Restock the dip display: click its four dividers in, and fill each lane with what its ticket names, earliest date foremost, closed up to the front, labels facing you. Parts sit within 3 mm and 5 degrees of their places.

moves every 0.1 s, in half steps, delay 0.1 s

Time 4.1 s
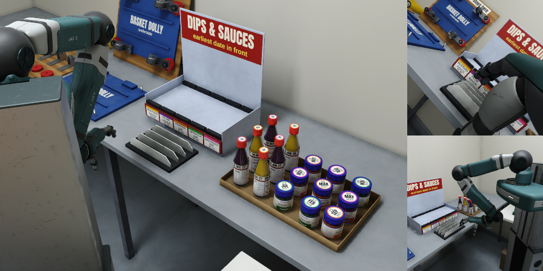C536 R411709531511588546531453582096t515488623i524605624m506606625e422613538

B547503572
B544503567
B538503559
B531502548
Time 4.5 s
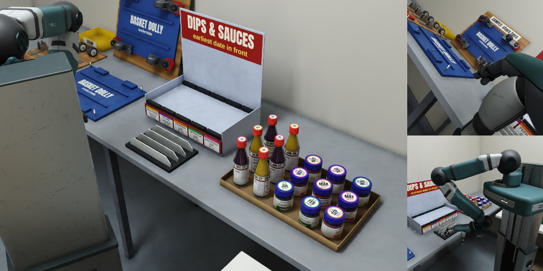C536 R389709549503588547515453587096t515488623i524605624m506606625e395613561

B523501534
B515501520
B506501509
R502500499
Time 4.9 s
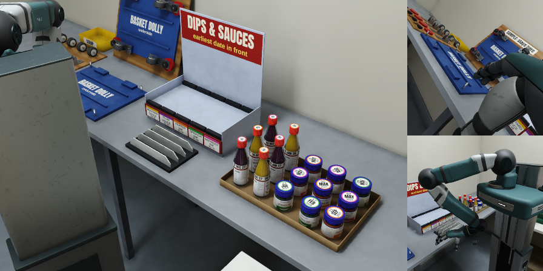C536 R374709558497588547505453588096t515488623i524605624m506606625e379613570

hold
hold
hold
R525496534495510499500t500506501i500491501m500493500 B500500500
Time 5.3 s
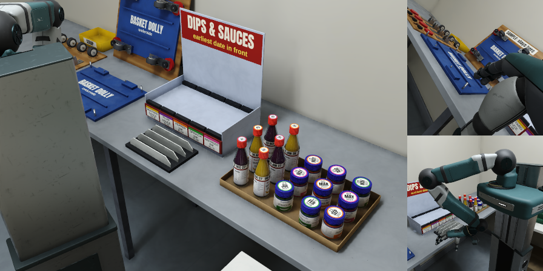C536 R374709558497588547505453588096t515488623i524605624m506606625e379613570

R557490566492518498500t500511501i500485501m500488500
R580482582489524497500t500515501i500487500m500488500
R594476581489526497500t500513500i500489500m500488500
R600468573489526497500t500512500i500488500m500488500
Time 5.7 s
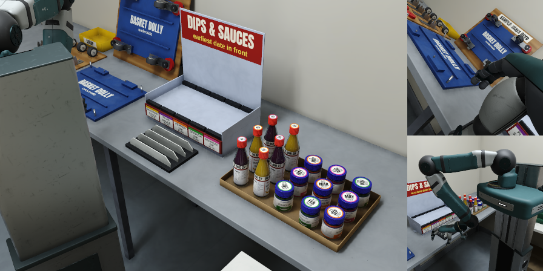C536 R387707571504591541517458589076t515501625i524590625m506594625e389600571

R606462559487524498500t500512500i500488500m500488500
R612456549487524498500t500512500i500488500m500488500
R614450538488524500500t500511500i500488500m500488500
R614446526488524500500t500510500i500488500m500488500
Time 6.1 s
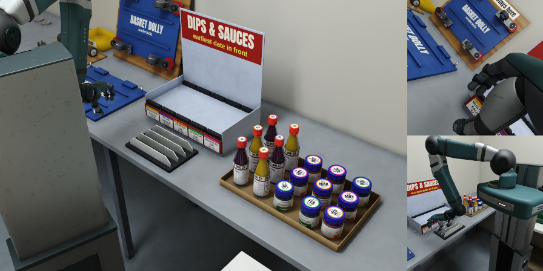C536 R410699583512594532533466588046t515516624i524575625m506578625e405577566

R614442515489524502500t500509500i500489500m500488500
R614438503491524501500t500510500i500494500m500489500
R612436493491522501500t500509500i500496500m500494500
R609432483489522502500t500504500m500497500
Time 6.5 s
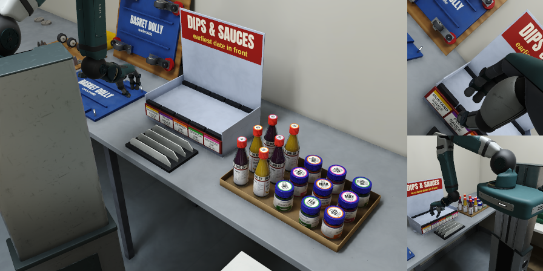C536 R434687586515596522548473583021t515527625i524563626m506564626e416557553

R605430473489522502500t500501499i500498499m500498499
R596432465490520503500t500501500i500499500m500499500
R582436462492518502500
R565446465494514501500i500501500
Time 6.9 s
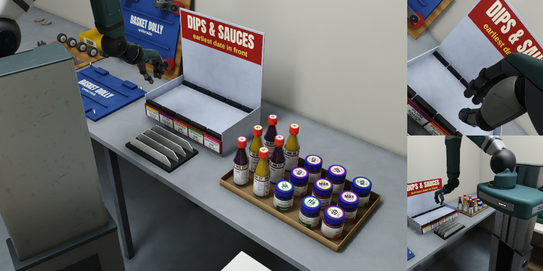C536 R455672580516598513561480577016t515531624i524561625m506562625e421541538

R548460471494510501500t500501500
R527478483
R512492493500502500500
R503500498
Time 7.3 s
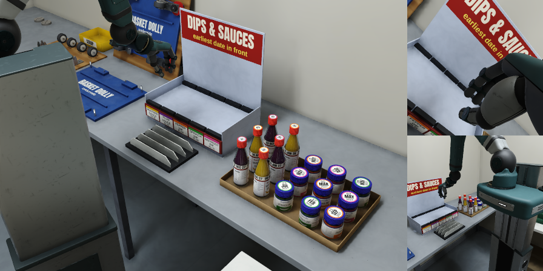C536 R463665575515598509566483573015t515531625i524562625m506562626e420534529

hold
R500502500500500500500
R500506500
R500516500e500516500
R500528500e499528498
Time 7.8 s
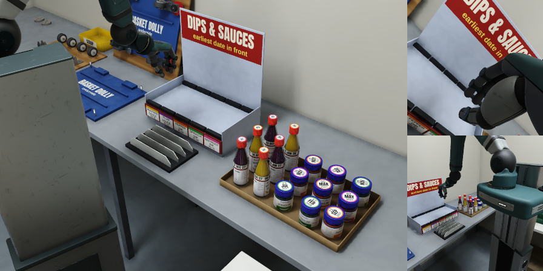C536 R463665575515598509566483573015t515531625i524562625m506562626e421534529

R499538498e499538498
R500544500e501544502
R500554500e506552506
R500550500e505548504
